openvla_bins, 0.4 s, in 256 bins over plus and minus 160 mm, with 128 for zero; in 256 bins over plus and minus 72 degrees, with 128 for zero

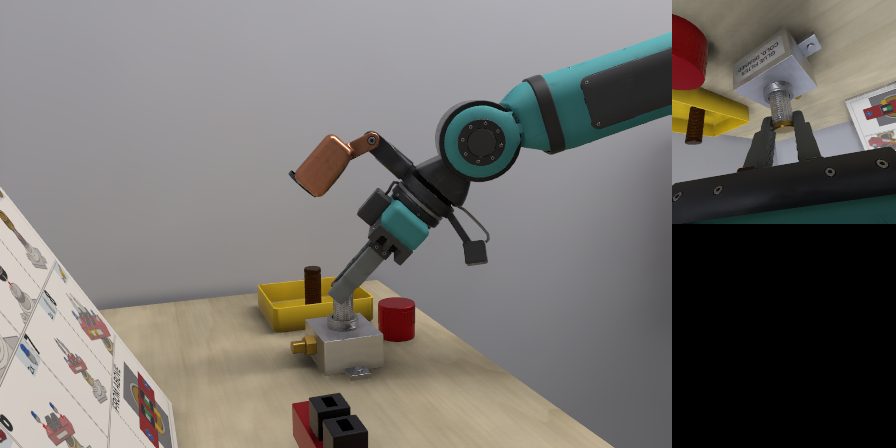R 8 73 744, -65 74 20, -9 19 -98, 22. Camera 301, -2 -98 -19

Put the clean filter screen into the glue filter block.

128 134 130 128 128 128 1
